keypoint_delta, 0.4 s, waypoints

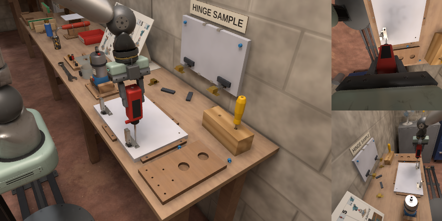R -90 416 629, 10 98 -16, 87 -1 50, 42. Camera 624, 1 58 81, 100 -1 0

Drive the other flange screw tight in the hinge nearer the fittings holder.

R479482532510499504492499494
